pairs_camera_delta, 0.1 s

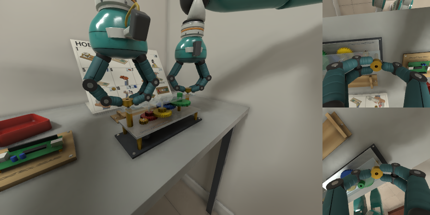R 84 -49 342, 1 94 35, 99 -7 14, 15, tips 0 -18 129, 12 15 130, -12 14 130. L -67 -5 218, 0 94 34, -84 19 -52, 16, tips 0 19 129, 12 -15 130, -12 -14 130. Base. Camera 940, 0 -94 -34

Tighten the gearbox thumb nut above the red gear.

R: position x=+0 y=+1 z=+0 rotation rx=+0.0 ry=-0.3 rz=-0.1 grip=-15 thumb thumb_x=+0 thumb_y=+4 thumb_z=-2 index index_x=+0 index_y=-5 index_z=-2 middle middle_x=+0 middle_y=-5 middle_z=-2 | L: position x=+0 y=+0 z=+0 rotation rx=+0.0 ry=-0.1 rz=+0.0 grip=-15 thumb thumb_x=+0 thumb_y=-5 thumb_z=-2 index index_x=+0 index_y=+6 index_z=-3 middle middle_x=+0 middle_y=+4 middle_z=-2 | base forward=+0 left=+0 turn_left=+0.0
